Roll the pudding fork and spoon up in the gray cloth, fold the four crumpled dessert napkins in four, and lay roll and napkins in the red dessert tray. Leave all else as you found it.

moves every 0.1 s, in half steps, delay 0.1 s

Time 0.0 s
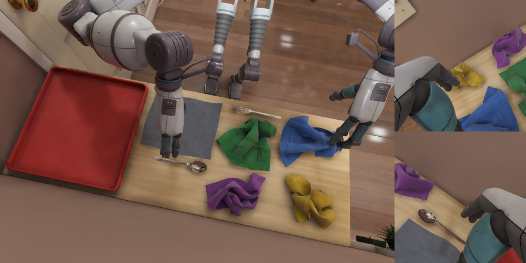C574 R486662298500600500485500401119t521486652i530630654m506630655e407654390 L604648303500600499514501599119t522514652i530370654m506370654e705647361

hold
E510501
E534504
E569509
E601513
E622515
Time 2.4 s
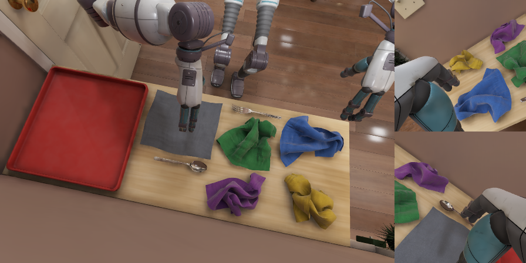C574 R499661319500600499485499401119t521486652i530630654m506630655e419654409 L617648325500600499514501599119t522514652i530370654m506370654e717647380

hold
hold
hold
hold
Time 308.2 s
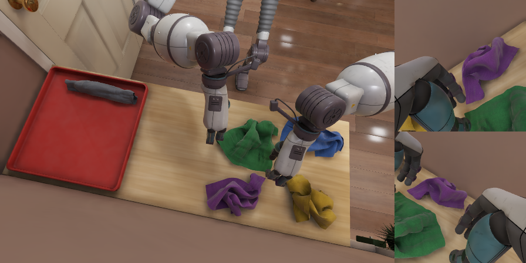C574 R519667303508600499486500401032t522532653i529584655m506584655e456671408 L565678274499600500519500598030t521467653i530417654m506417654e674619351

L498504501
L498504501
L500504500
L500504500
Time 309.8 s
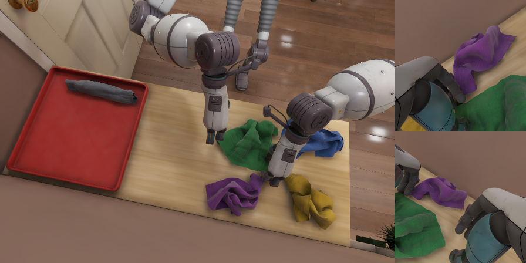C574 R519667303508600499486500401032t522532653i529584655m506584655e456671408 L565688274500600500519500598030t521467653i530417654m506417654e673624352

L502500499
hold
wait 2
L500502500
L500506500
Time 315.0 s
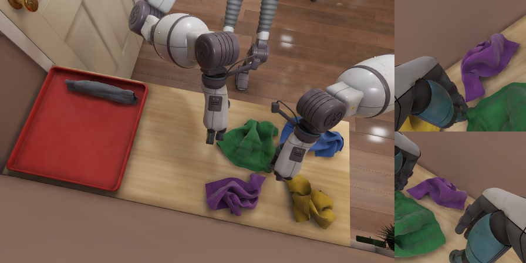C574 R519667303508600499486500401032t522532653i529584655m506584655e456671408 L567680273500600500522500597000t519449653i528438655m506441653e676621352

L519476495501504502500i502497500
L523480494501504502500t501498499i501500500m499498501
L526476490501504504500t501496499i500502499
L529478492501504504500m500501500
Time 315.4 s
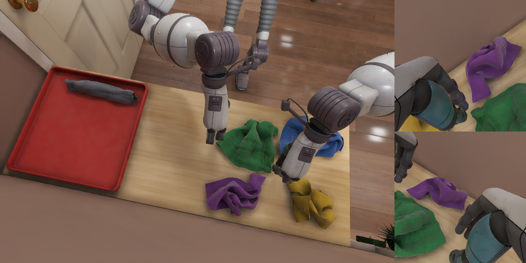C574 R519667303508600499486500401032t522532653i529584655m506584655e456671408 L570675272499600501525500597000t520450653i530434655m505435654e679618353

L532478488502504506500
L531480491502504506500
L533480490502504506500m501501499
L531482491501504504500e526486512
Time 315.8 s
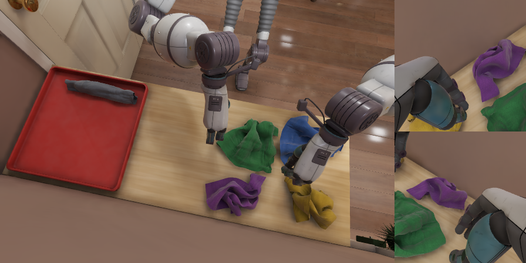C574 R519667303508600499486500401032t522532653i529584655m506584655e456671408 L576670271496600502528500596000t520449653i530435655m505436655e684616356

L527484492501504504500
L524486491501502504500
L517488494501502504500
L514492497501502502500
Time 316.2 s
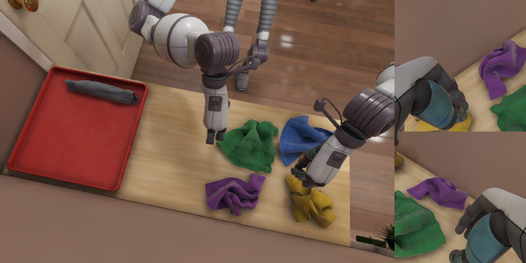C574 R519667303508600499486500401032t522532653i529584655m506584655e456671408 L582667269493600503530500595000t520449653i530435655m506436654e689614358

L508496499
hold
hold
L492506503500498500500t501498499
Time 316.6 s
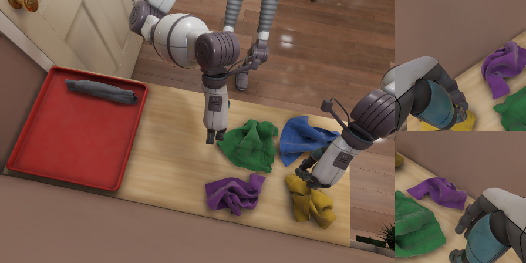C574 R519667303508600499486500401032t522532653i529584655m506584655e456671408 L584665268492600503531500595000t520449653i530435655m506436654e690614359

L482512504499496498500t501504500i500495501m500494501
L475518507499494496500t501517501i500486501m500483501
L469518509498494494500t501523501i501480501m500478501
L466520512498494494500t500522500i500480500m500485499
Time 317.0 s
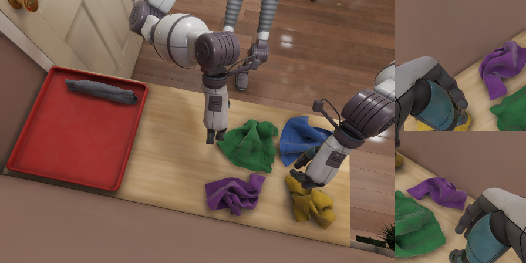C574 R519667303508600499486500401032t522532653i529584655m506584655e456671408 L580668269493600502528500596010t521457653i530427655m506426655e688615358

L466520512498492494500m500489499
L466522511498492494500t500505499e471504485
L466524511498492494500t501501500
L467524510499494496500i500500499
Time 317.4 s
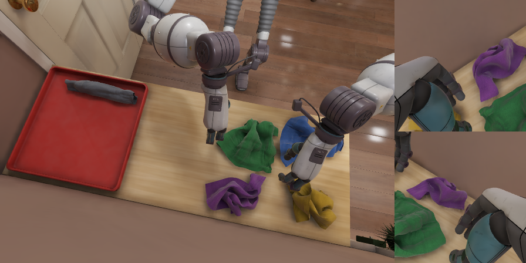C574 R519667303508600499486500401032t522532653i529584655m506584655e456671408 L573672272497600501523500597042t521474653i530411655m506412654e683617355

L472526510499494496500
L479524506
L483524506499498498500
L489526504
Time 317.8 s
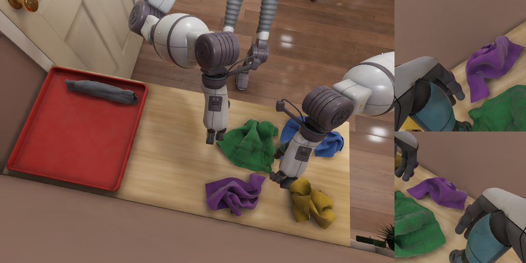C574 R519667303508600499486500401032t522532653i529584655m506584655e456671408 L568677273499600500520500598042t521474653i530411654m506411654e677619353

L494526502
L496528501
L496528501e493508498
L494530502
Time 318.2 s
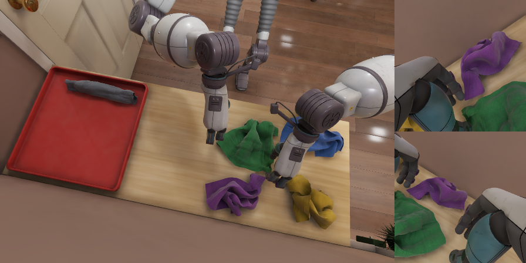C574 R519667303508600499486500401032t522532653i529584655m506584655e456671408 L567683274499600500520500598042t521474653i530411654m506411654e675622353

L496526501
L496522501
L498516501
hold
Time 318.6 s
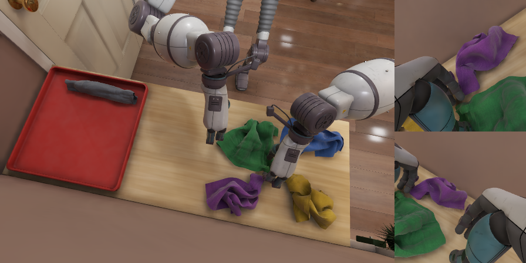C574 R519667303508600499486500401032t522532653i529584655m506584655e456671408 L566688274500600500520500598042t521474653i530411654m506411654e674624353

L500502500
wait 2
L500502500
L500506500
L500510500
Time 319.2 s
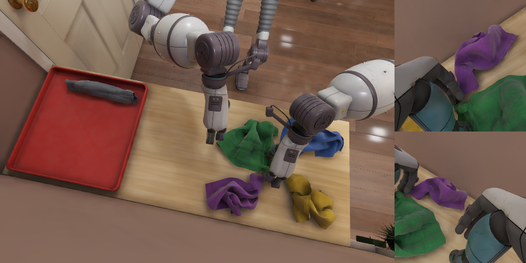C574 R519667303508600499486500401032t522532653i529584655m506584655e456671408 L566688274499600500520500598042t521474653i530411654m506411654e674625353

L500510500
L500512500
hold
L500510500t500499500
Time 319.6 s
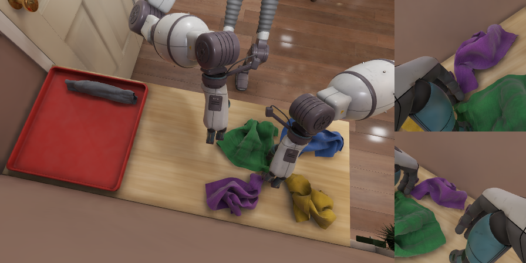C574 R519667303508600499486500401032t522532653i529584655m506584655e456671408 L566689274499600500520500598042t521474653i530411654m506411654e674625353

Li500500501
hold
hold
L500512500
Li500498500
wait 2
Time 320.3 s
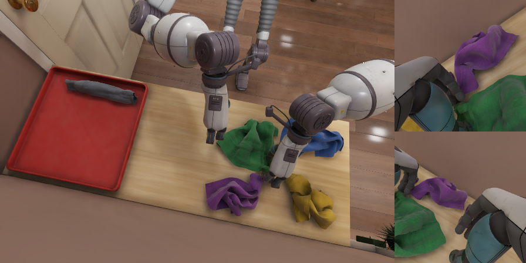C574 R519667303508600499486500401032t522532653i529584655m506584655e456671408 L566689274499600499520501598042t521473653i530412655m506411654e674625353

Lt500497500i500504500m500503500
Lt500495500m500504500
hold
Lt500495500i500505500m500504500
Lt500495500i500506500m500504500
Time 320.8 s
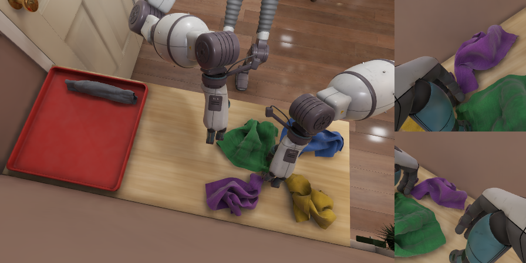C574 R519667303508600499486500401032t522532653i529584655m506584655e456671408 L566689274499600500520501598037t521471653i530413655m506415654e674625353

L503510501m500504500
Lt500495500i500507499m500504500
L501512502t500496500i500507499m500504500
Lt500496500i500506500m500504501
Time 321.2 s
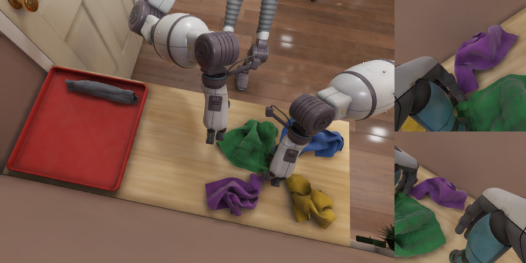C574 R519667303508600499486500401032t522532653i529584655m506584655e456671408 L566689274499600499520501598027t521466653i530419655m506420654e675625353

Lt500496500i500504500m500504500
Lt500495500i500504500m500505500
Lt500494500i500506500m500505500
Lt501493500m500505500
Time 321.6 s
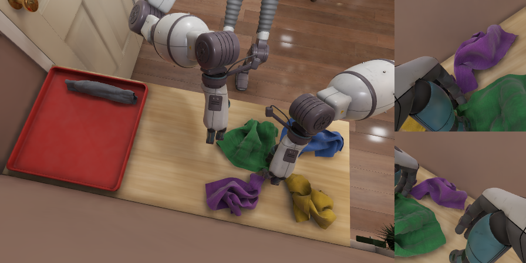C574 R519667303508600499486500401032t522532653i529584655m506584655e456671408 L566689274499600500520500598020t521465654i530424655m506425654e674625353

Lt501492499i500505500m500505500
L503510497t501491499i500506500m500505500
Lt501490499i500506500m500505500
L501510497i500506500m500505500
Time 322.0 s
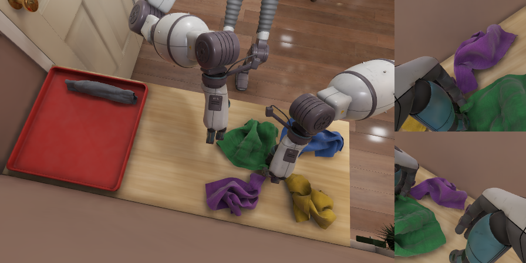C574 R519667303508600499486500401032t522532653i529584655m506584655e456671408 L566689274499600500520500598009t521460654i530430655m506431655e674625353

Lt500493500i500507500m500505500
L502512499t500492499i500507499m500505500
Lt500492499m500505500
L501512497t500490499
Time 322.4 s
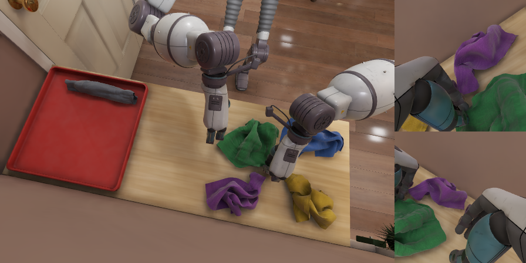C574 R519667303508600499486500401032t522532653i529584655m506584655e456671408 L566689274499600500520500598000t521456655i530437655m506436655e674625353

Lt500494498m500502499
Lt501484495i499509497m500505497
L502512499t502474491i499515494m501509496
Lt503467488i499519492m501511495
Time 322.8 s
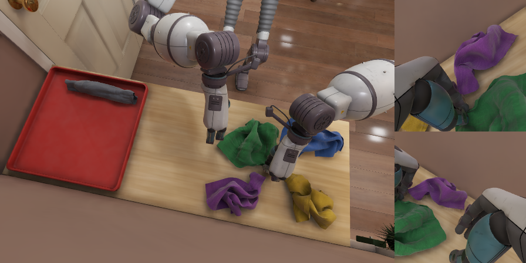C574 R519667303508600499486500401032t522532653i529584655m506584655e456671408 L566689274499600500520500598000t521455655i530438655m506438655e674625353

L502510499
hold
hold
L502512499
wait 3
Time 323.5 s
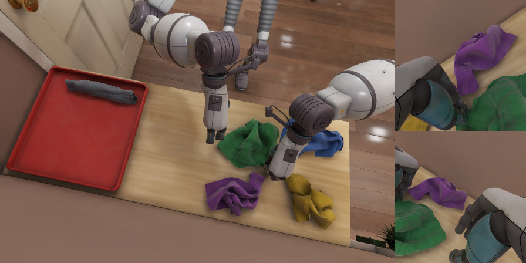C574 R519667303508600499486500401032t522532653i529584655m506584655e456671408 L566688274499600500520500598000t520454655i527438655m506440655e674625353

L502500499
L504498501
L506492500
L506486500
L504478499
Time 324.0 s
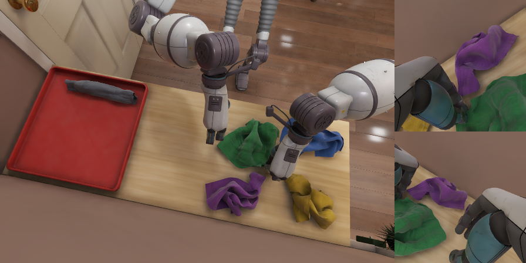C574 R519667303508600499486500401032t522532653i529584655m506584655e456671408 L566688274500600500520500598000t520452654i527439654m506440655e675625353

L502476499501502497500
L503478501
L502482499t505471488
hold
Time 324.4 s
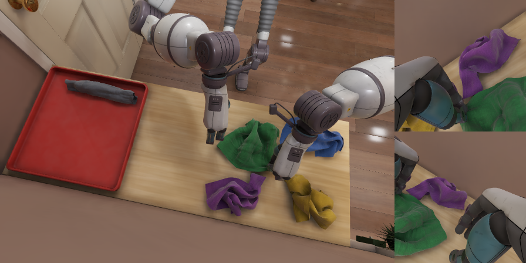C574 R519667303508600499486500401032t522532653i529584655m506584655e456671408 L567683274500600500521500598000t519451654i527440654m506440655e675623353

hold
hold
hold
L506494498501502502500
L512486498
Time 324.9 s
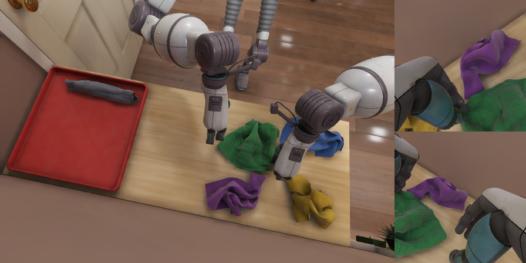C574 R519667303508600499486500401032t522532653i529584655m506584655e456671408 L567682274501600500521500598000t519451654i527440654m506440655e675622353

L519480495501504504500
L523476494e524484508
L526474490499504504500e527480509
L526470490499506504500
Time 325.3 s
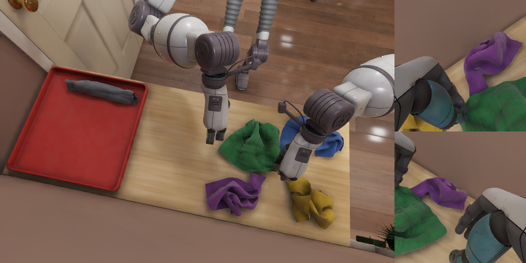C574 R519667303508600499486500401032t522532653i529584655m506584655e456671408 L571679273499600501523499597000t519451654i527440654m506440655e679621354

L530470489502506506500
L530468489502506506500
L531470491502504506500
L529470492501506504500
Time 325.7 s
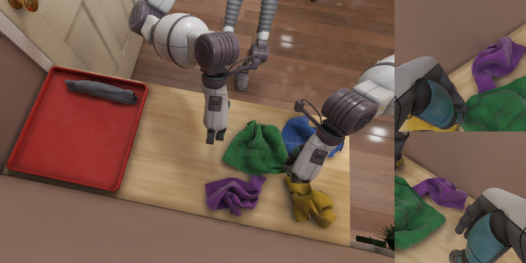C574 R519667303508600499486500401032t522532653i529584655m506584655e456671408 L576672271495600502527500596000t519451654i527440654m506440655e684617356

L526472490501506504500
L524474491501504504500
L521478492501502504500
L515482494501502502500
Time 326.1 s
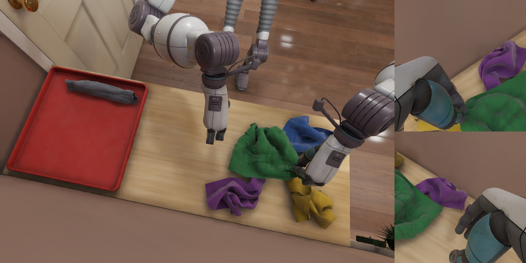C574 R519667303508600499486500401032t522532653i529584655m506584655e456671408 L581667269493600503530500595000t519451654i527440654m506441654e689615358

L509490497501502502500
hold
hold
hold
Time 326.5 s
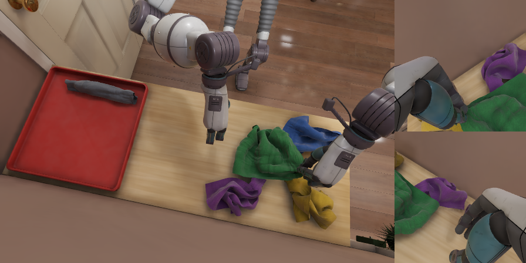C574 R519667303508600499486500401032t522532653i529584655m506584655e456671408 L584664269491600503531500595000t519451654i527440654m506441654e690614359

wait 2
L497490503498500501500
L491476505494500500500
L488464509492500501500e504484499
L486462509492500503500e506482500
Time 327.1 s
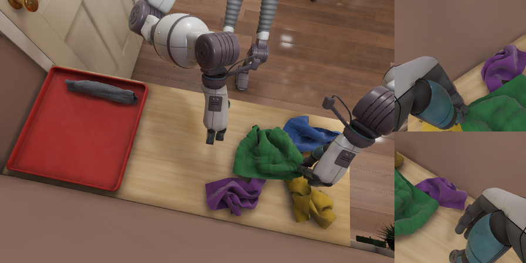C574 R519667303508600499486500401032t522532653i529584655m506584655e456671408 L583662269491600501531502595000t519451654i527440654m506441654e691614359

L487458511491500503500
L484454510489500504500
L483450513489500504500
L483452513491500503500
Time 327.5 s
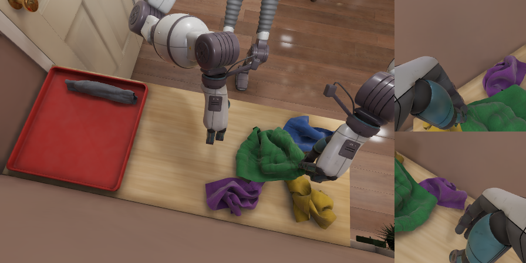C574 R519667303508600499486500401032t522532653i529584655m506584655e456671408 L580654271489599494531509595000t519451654i527440654m506441654e692611359

L483452513491500503500
L483452513490500502500
L483454513490502502500e502484499
L483456513491502503500e502484499
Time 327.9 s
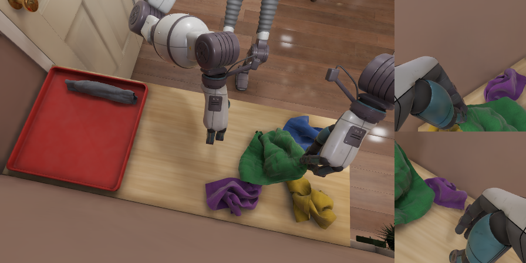C574 R519667303508600499486500401032t522532653i529584655m506584655e456671408 L576644273487598487531516594000t519451654i527440654m506441654e692609359

L483458513491500503500e502486499
L483462517491500503500
L481460518491500503500
L481460518491502503500
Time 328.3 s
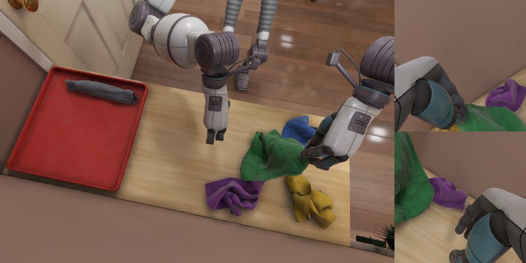C574 R519667303508600499486500401032t522532653i529584655m506584655e456671408 L573635276485597481531523592000t519451654i527440654m506441654e693606359

L478460521491502503500
L478460521491502503500
L479460523491502503500
L480460522491502503500e497484497
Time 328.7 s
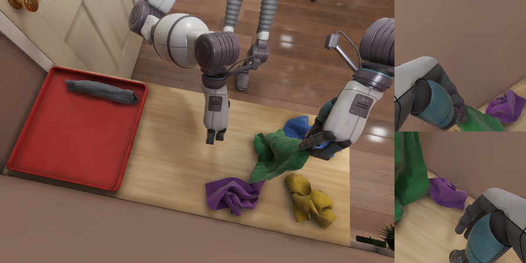C574 R519667303508600499486500401032t522532653i529584655m506584655e456671408 L568627279482595475531530590000t519451654i527440654m506441654e692605359

L479462523492502503500
L480462520492502503500
L480466520492502503500
L483468519492500503500
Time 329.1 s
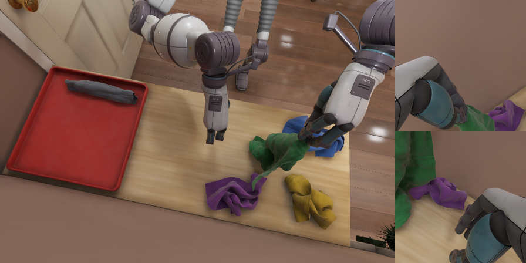C574 R519667303508600499486500401032t522532653i529584655m506584655e456671408 L564619284480593469531536588000t519451654i527440654m506441654e691603358

L485472518494500502500
L487476516494502502500
L488480513496502501500
L491486510496502501500
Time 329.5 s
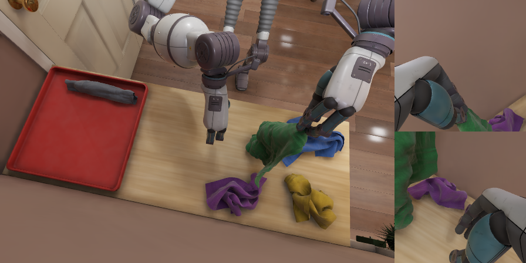C574 R519667303508600499486500401032t522532653i529584655m506584655e456671408 L561613287478591465531541586000t519451654i527440654m506441654e690602357

hold
L498498501
hold
hold
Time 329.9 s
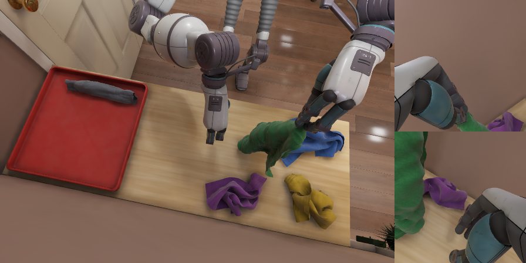C574 R519667303508600499486500401032t522532653i529584655m506584655e456671408 L559611288477590464532542585000t519451654i527440654m506441654e690602357

hold
hold
hold
hold
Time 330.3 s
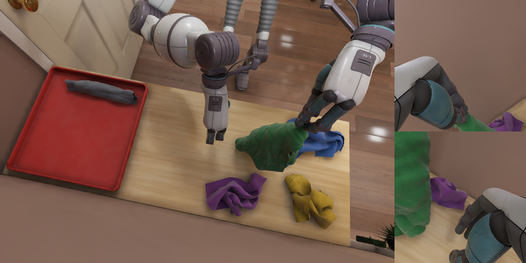C574 R519667303508600499486500401032t522532653i529584655m506584655e456671408 L559611288477590464532542585000t519451654i527440654m506441654e689602357

hold
hold
hold
hold
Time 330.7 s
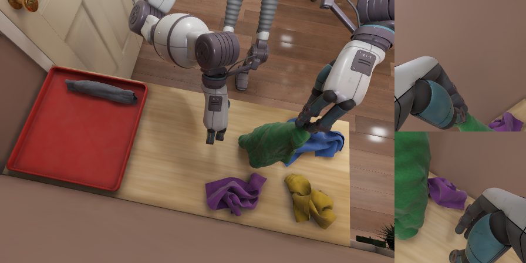C574 R519667303508600499486500401032t522532653i529584655m506584655e456671408 L559611288477590464532542585000t519451654i527440654m506441654e690602357

hold
hold
hold
hold
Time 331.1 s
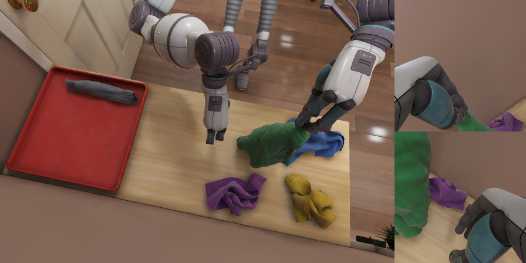C574 R519667303508600499486500401032t522532653i529584655m506584655e456671408 L559611288477590464532542585000t519451654i527440654m506441654e690602357

hold
hold
hold
hold
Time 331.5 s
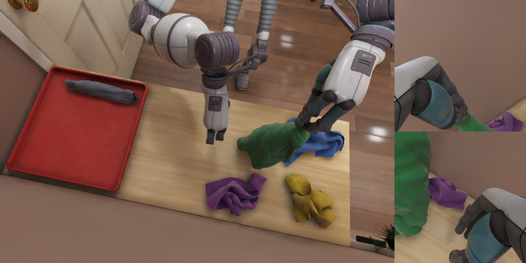C574 R519667303508600499486500401032t522532653i529584655m506584655e456671408 L559611288477590464532542585000t519451654i527440654m506441654e690602357

hold
hold
hold
hold
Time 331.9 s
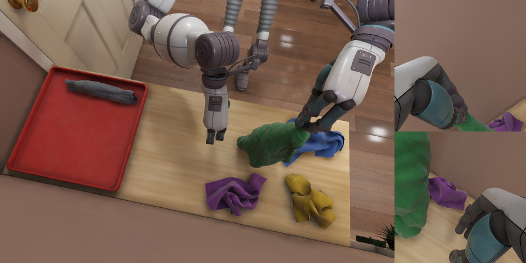C574 R519667303508600499486500401032t522532653i529584655m506584655e456671408 L559611288477590464532542585000t519451654i527440654m506441654e690602357

hold
hold
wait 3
R498498501499500496500t500499500 L501498502500504500500
R497496503500500494500i500501500m500501500 L503494501500508500500
